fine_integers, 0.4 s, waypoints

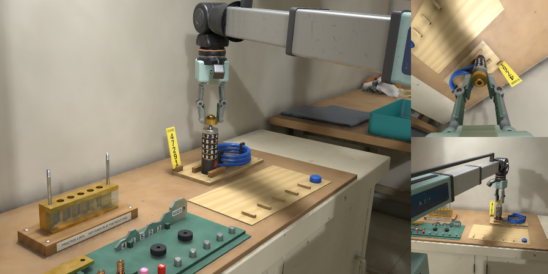R 830 -328 154, -1 -2 -100, 66 75 -3, 31. Base. Camera 159 579 412, 58 -77 -27, -79 -61 4
83004,-32779,15351,-11152,-29308,401,3104,0,0,0

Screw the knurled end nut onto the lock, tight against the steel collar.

83014,-32784,14801,-11205,-29260,417,2325,3,1,0
